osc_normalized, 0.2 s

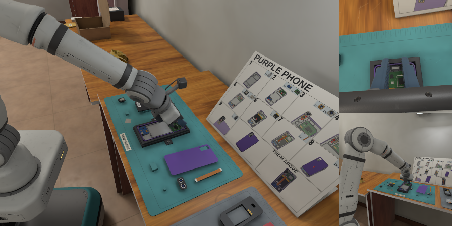R 633 74 29, 56 27 -78, 37 -93 -5, 20. Base. Camera 529 -441 513, 9 75 -66, 100 -7 6

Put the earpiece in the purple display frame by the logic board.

[0.001, 0.005, 0.007, 0.000, 0.000, 0.000, 0.64, 0.000, 0.000, 0.000]
